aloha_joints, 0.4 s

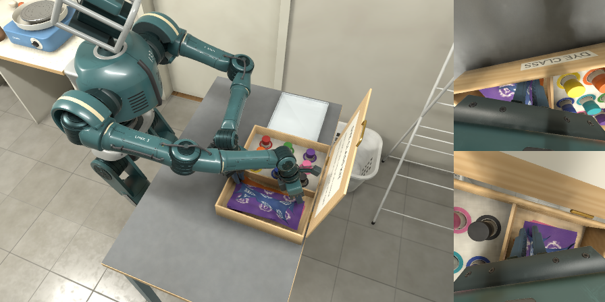R joints 77 -5 -95 28 -105 61 -171, 674 -36 45, 34 0 -94, 46 -87 17, 13. L joints 74 8 -93 88 -117 82 57, 453 -37 47, 19 -1 -98, 41 91 8, 13. Torso joints 423. Base. Camera 722 -656 1091, -27 55 -79, 92 39 -5
[1.286, 0.147, -1.632, 1.534, -2.041, 1.426, 1.000, 0.11, 1.351, -0.089, -1.664, 0.487, -1.828, 1.062, -2.978, 0.12, 0.423, 0.000, 0.000, 0.000]

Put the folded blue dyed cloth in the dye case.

[1.294, 0.149, -1.627, 1.540, -2.034, 1.434, 1.000, 0.12, 1.361, -0.073, -1.666, 0.521, -1.831, 1.072, -2.961, 0.11, 0.423, 0.000, 0.000, 0.000]
